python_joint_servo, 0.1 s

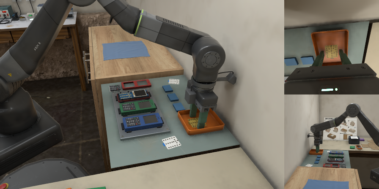R joints 47 55 54 0 71 -14, 455 -520 18, 0 0 -100, -54 -84 0, 50. Torso joints 322. Camera -47 -774 469, 59 59 -55, 70 -71 -1
arm.servo_j([0.820, 0.964, 0.943, -0.001, 1.235, -0.244])
arm.gripper.move(0.050)
torso.move(0.322)

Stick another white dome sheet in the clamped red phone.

arm.servo_j([0.822, 0.944, 0.938, -0.001, 1.255, -0.250])
arm.gripper.move(0.056)
